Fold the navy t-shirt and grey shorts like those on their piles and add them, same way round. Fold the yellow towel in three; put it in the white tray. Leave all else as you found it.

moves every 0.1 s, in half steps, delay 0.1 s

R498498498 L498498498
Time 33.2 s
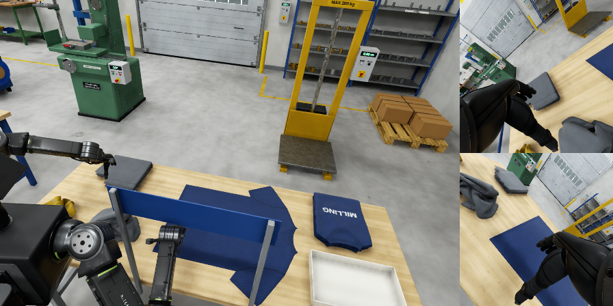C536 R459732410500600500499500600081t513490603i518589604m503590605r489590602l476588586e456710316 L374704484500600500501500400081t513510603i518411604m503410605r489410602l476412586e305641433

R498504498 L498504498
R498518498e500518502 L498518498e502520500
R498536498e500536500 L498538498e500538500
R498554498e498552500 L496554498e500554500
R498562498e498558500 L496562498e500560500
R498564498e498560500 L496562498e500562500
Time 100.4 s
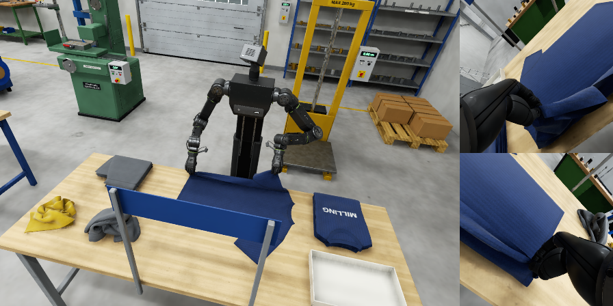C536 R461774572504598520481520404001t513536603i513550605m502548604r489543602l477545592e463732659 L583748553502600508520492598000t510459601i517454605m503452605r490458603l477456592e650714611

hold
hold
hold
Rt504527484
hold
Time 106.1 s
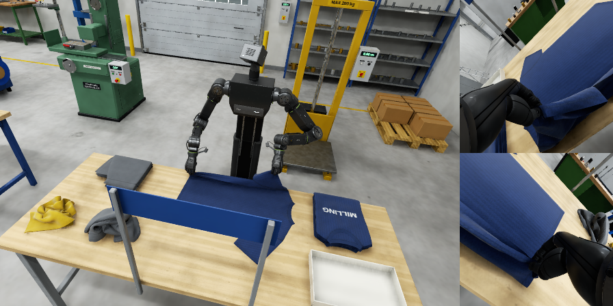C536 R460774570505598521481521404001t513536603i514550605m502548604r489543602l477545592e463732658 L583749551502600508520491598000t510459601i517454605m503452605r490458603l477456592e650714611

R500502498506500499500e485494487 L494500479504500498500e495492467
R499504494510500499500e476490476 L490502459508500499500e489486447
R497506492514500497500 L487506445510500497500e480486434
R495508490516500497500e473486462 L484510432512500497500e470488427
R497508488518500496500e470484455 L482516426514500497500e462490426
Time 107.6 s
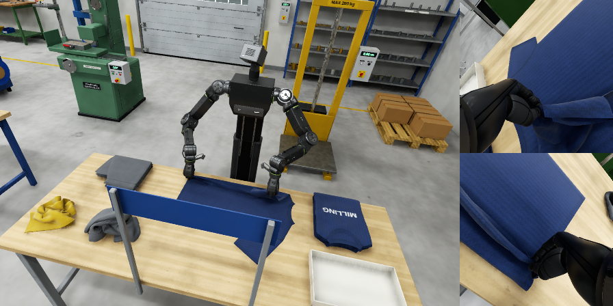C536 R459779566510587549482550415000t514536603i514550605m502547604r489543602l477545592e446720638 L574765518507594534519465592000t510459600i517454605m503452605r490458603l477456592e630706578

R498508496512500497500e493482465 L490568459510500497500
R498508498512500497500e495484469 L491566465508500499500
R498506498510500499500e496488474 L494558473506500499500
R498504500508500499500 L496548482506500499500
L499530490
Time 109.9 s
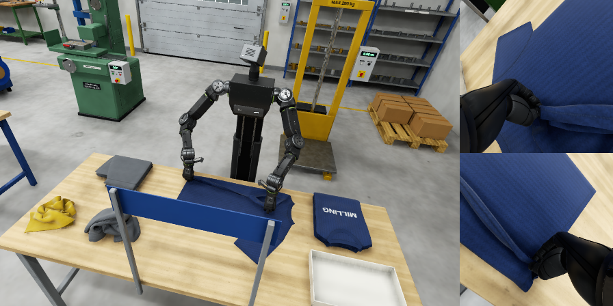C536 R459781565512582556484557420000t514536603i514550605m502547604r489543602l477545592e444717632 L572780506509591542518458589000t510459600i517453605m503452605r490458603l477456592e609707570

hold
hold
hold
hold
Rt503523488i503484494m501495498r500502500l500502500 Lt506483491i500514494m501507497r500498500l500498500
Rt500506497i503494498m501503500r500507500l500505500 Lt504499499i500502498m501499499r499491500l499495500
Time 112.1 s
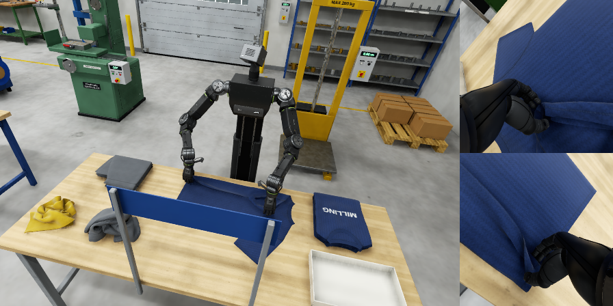C536 R459781565512582556484557420031t513518604i518561605m503561605r489561602l477563591e444717632 L572780505509591541518458589030t513482605i518440605m503439605r490439603l477438592e608707570

hold
R499498494494500501500e496494496 L499498492498500502500
R497496484490500503500e493490493 L498496482494500501500
R494494471480500504500e489484493 L493494467490500503500
R493492461473500506500t500497500i500503500m500503500r500503500l500503500e490488497 L492490457486500503500t500503500i500497500m500497500r500496500l500496499
R492484455467500505500t500493500i500506500m500507500r500507500l500507500 L490482453482500504500t500507500i500493500m500493500r500492500l500493499
R492476453461500507500i500506500 L492472453476500504500
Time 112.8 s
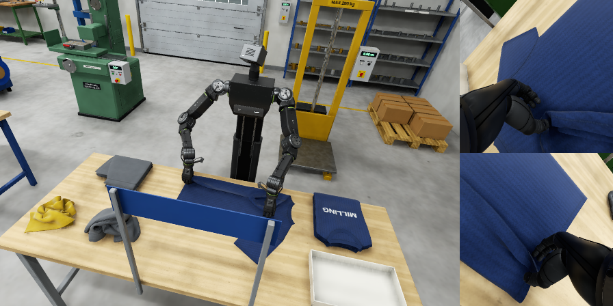C536 R458780559509588546482547413036t513515604i518564605m503564605r489565602l476566591e443715632 L570779499507593536519464591036t513485605i518436605m503436605r490435603l477434592e604705568

R492460455459500508500 L492454457471500506500
R492448459457500508500 L495438463469498505500
R493438463461500507500 L496430474469498505500t500502500i500497500m500498500r500498500l500497500
R493432467465500507500 L498428482471500506500t500502500m500498500
R495428467469500505500 L497430488473500506500
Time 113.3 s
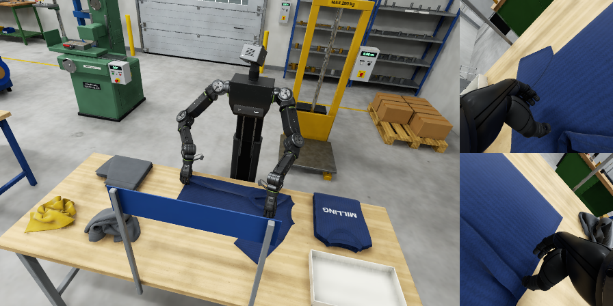C536 R456771550504598521480522404044t513511604i518568605m503568605r489568602l477570591e440713636 L569769491504598517519482597046t513490605i518431605m503431605r490430603l477428591e610704569

R495426469471500506500 L499432490477500506500
R496428474473500506500 L499436494480500504500
R496430478476500504500 L500442496482500504500
R497440484482500504500 L502452500484500505500e530490503
R497452490486500503500 L502462502488500503500
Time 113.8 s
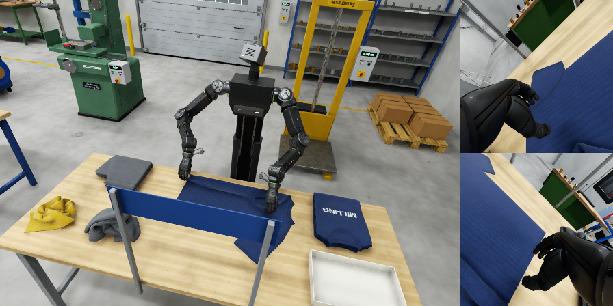C536 R454758544501600504480504402044t513511604i518568605m503568605r489568602l477570591e437711638 L568757489501600503520497598048t513491605i518430605m503431605r490430603l477428591e618703570

R501470494 L502476502
hold
L500494502
hold
hold
hold
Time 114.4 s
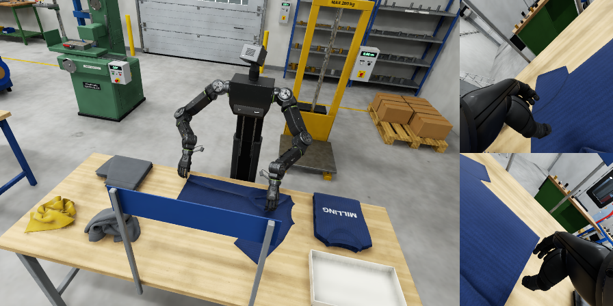C536 R454754543500600500480500402044t513511604i518568605m503568605r489568602l477570591e436710638 L568754488500600500520500598048t513491605i518430605m503431605r490430603l477428591e620702570

R505502516498500500500t500504500i500497500m500497500r500497500l500495500 L504502518t500497500i500503500m500503500r500503500l500505500
R509508533t500509500i500492500m500492500r500492500l500490500 L507508535498500502500t500491500i500509500m500508500r500508500l500510500
R515516554496502500500t500513500i500488500m500488500r500488500l500486500 L509518559t500488500i500512500m500512500r500512500l500514500
R520524568496502502500t500511500i500488500m500488500r500488500l500492500 L511526577496500502500t500489500i500512500m500512500r500513499l500513500
R525536580496500502500t500503500i500499500m500499500r500494500 L512538589t500490500i500510500r500506499l500505500
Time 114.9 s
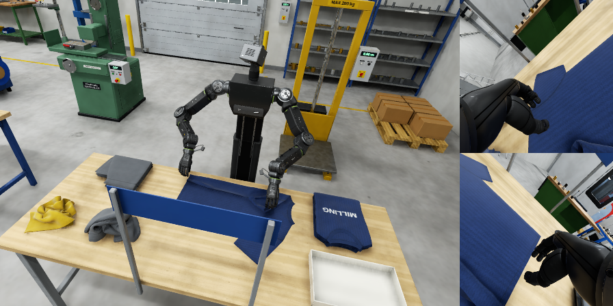C536 R456756549500600499479499402021t513523605i518556605m503556605r489556602l476557591e435710644 L569756495499600499520501598025t513480605i518442605m503442605r490442602l477443591e626704574

R525546584496500502500t501513496i499493498m500497499r500496500l501497500e490498565 L514548594496500502500t500493498i500503499m500502499r500505500l500503500
R525556580496500500500t500502500i500496500m500497500 L512556587496502502500t500499500i500501500m500502500r500502500l500502500
R522564574496500500500t500505499i500497500m500497500 L511564579496502502500t500499500m500501500r500503500
R518570564496500500500t501514495i500492498m500495499 L506570565496502500500t501488497i499507499m500504499
R513574555t500499500i499500500m500499500 L505574553496500500500t500499500i500501500m500502500
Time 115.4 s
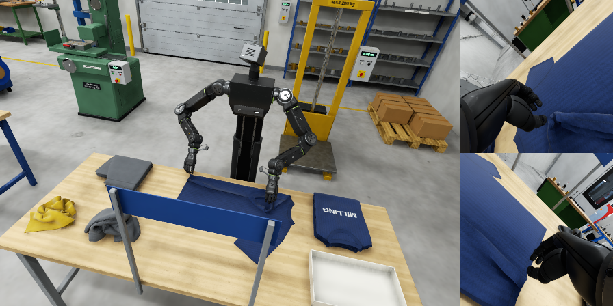C536 R460767563499600496479495402005t513533602i518550604m503552605r489553602l477554591e435711656 L571767511499600496520505598011t513471604i518448605m503447605r490447602l477446591e634710584

R512578545498500500500t501506498i500496499m500497499 L502576540t500496499i500502500m500502500
R509578537t499491504i500504502m500501501 L501576530t501488495i500506498m500504499e488524521
R506568527 L500568520t500501500i500499500m500501500
R504556518t499493502i500503501 L501556512t499507502i500498501m500499500
R503536510 L499536506m500498501
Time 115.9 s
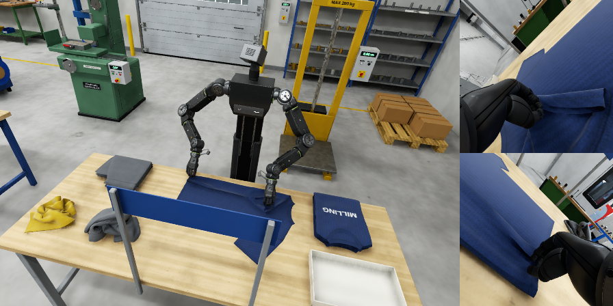C536 R462781570499600495479495402011t512528605i517551606m503551605r489553602l477554591e439715662 L572781517499600495520505598006t513468603i518450605m503450605r490448602l477446591e632715589

Li500499501
Lt500502501
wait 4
R500500502 L502500502
L502502502
R500502502
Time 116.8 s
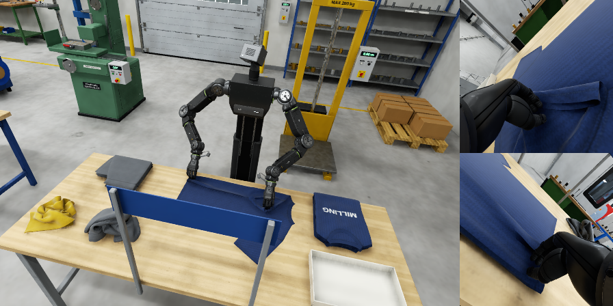C536 R462784570499600495479495402012t512527604i517551605m503552605r489553602l477554591e440716662 L572784517499600494520506598012t512473605i518448606m503448605r490448602l477446591e631716589

L500502502
R502502502 L500502502
R500502500t500497500i500503500m500503500r500502500l500503500 L500502500t500503500i500497500m500497500r500497500l500497500
R500502498 L500502498
R500502496t500495500i500505500m500505500r500504500l500505500 L501502494t500504500i500495500m500495500r500496500l500496500
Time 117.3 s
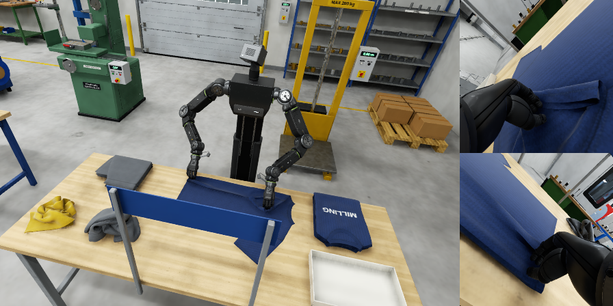C536 R462784570499600495479495402015t512526604i517553605m503553605r489554602l477555591e440716662 L572784517499600495520506598015t512474605i518447606m503447605r490446602l477445591e631716589

R499502494r500504500 L499502494t500503500r500497500l500497500
R499502492t500495500i500504500m500504500r500505500l500504500 L499502492t500504500i500496500m500496500r500496500l500496500
R499500492i500504500m500503500l500503500 L499502494t500504500i500496500m500497500r500496500l500496500
R499500494t500495500i500504500m500504500r500504500l500504500 L501502492t501504500i500496500m500496500r500496500l500496500
R499502494i500504500m500504500r500504500l500504500 L501502492t501504500i500496500m500496500r500496500l500496500
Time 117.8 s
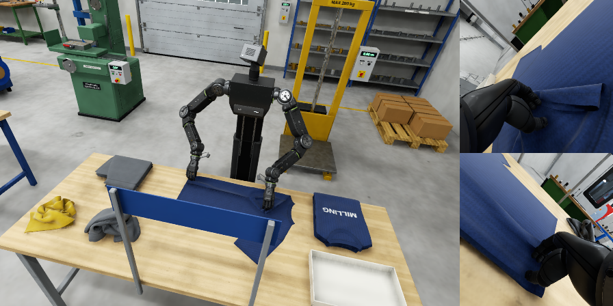C536 R462785569499600495479495402027t512520604i517559605m503559605r489560602l477561591e441717660 L571785515499600495520505598026t512480605i518441605m503441605r490440602l477439591e629717588

R499502494t501496500i500504500m500504500r500504500l500504500 L499502492t500504500i500497500m500496500l500497500
R499502492t501495500i500504500m500504500r500504500l500504500 L499502494t500506500i500495500m500496500r500496500l500496500
R499502492t500494500i500504500m500504500r500504500l500504500 L499502494t500505500i500495500m500496500r500496500l500496500
R501502492t500493500i500504500m500505500r500504500l500504500 L499500494t500507500i500493500m500495500r500495500l500495500
R501502494t500493500i500504500r500504500l500503500 L499500492i500494500
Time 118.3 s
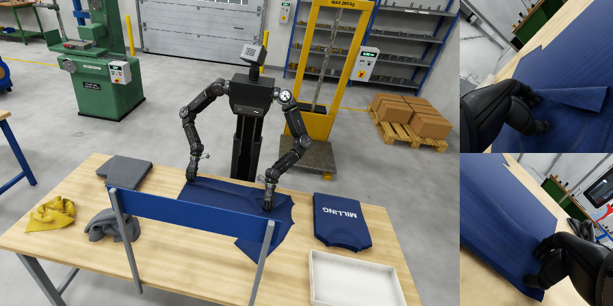C536 R461785567499600495479495402040t512513604i518565605m503565605r489566602l477568592e441717659 L571785514499600495520505598039t512487604i518435605m503435605r490435602l477433592e628717587

R501502494t500492500i500505500m500505500r500504500l500505500 L499500492t501508500i500493500m500495500r500495500l501497500
R499500494t501493500i500504500r500504500 L499500494t501508499i500494499l500496500
R499500494t501491500i500505500m500505500r500505500l500505500 L501500494t501509499i500493499m500495500r500495500l500495500
R499500494t501492500i500504500m500504500l501501501 L501500494t501509499i500493499m500495500r500495500l500496500
R499500494t500491500i500505500m500505500r500505500l500503499 L499500494t501509500i500493500m500495500r500495500l500497499
